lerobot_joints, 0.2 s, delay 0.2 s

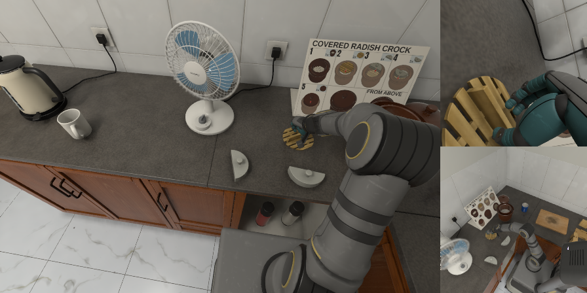R joints 16 29 7 107 60 10 -106, 568 -59 34, 17 -30 -94, 85 52 -1, 28, tips 13 19 104, 18 59 105, 4 60 105. Torso joints 484. Base. Camera 13 169 643, 59 9 -80, 15 -99 0
{"j1.pos": 15.8, "j2.pos": 28.9, "j3.pos": 6.6, "j4.pos": 106.8, "j5.pos": 59.9, "j6.pos": 9.9, "j7.pos": -105.9, "grip.pos": 35, "thumb_x.pos": 13.2, "thumb_y.pos": 19.2, "thumb_z.pos": 104.0, "index_x.pos": 17.7, "index_y.pos": 59.2, "index_z.pos": 105.2, "middle_x.pos": 3.5, "middle_y.pos": 60.5, "middle_z.pos": 104.8, "t1.pos": 484.4, "forward.pos": 0.0, "left.pos": 0.0, "turn_left.pos": 0.0}

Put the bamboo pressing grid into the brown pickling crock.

{"j1.pos": 19.6, "j2.pos": 31.2, "j3.pos": 10.5, "j4.pos": 106.1, "j5.pos": 62.1, "j6.pos": 8.2, "j7.pos": -110.1, "grip.pos": 23, "thumb_x.pos": 13.6, "thumb_y.pos": 25.3, "thumb_z.pos": 103.1, "index_x.pos": 17.7, "index_y.pos": 53.2, "index_z.pos": 104.2, "middle_x.pos": 3.5, "middle_y.pos": 56.4, "middle_z.pos": 104.8, "t1.pos": 484.5, "forward.pos": -0.1, "left.pos": -0.1, "turn_left.pos": 0.0}
